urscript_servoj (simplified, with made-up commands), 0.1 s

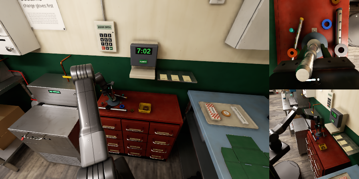R joints 12 71 50 -22 70 -58, 675 -267 59, -21 -32 -92, -83 56 0, 47. Torso joints 482. Base. Camera -94 -45 756, 68 -40 -62, -51 -86 0
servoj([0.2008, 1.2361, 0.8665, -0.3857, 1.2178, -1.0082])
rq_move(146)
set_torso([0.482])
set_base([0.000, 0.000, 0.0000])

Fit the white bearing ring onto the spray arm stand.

servoj([0.2030, 1.2391, 0.8668, -0.3766, 1.2146, -1.0141])
rq_move(93)
set_base([0.000, 0.000, 0.0001])
